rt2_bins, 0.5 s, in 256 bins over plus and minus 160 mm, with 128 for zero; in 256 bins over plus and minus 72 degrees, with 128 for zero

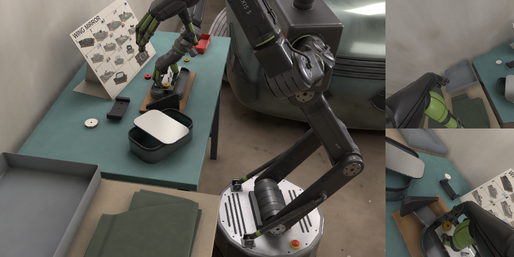R 460 -150 896, -2 0 -100, 98 20 -2, 31, tips 16 24 124, 23 70 125, 6 70 125, -10 40 64, -22 39 58. L 458 382 1354, 0 0 -100, -100 0 0, 96, tips 15 12 123, 21 -106 124, 4 -106 125, -13 -107 122, -28 -104 102. Base. Camera 474 1226 1791, -7 -77 -63, -100 8 1

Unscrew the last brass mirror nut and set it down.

0 129 130 135 128 127 22 173 128 128 128 128 128 128 128 128 128 128 128 129 128 128 128 128 129 128 128 128 128 0 128 128 128 128 128 128 128 128 128 128 128 128 128 128 128 128 128 128
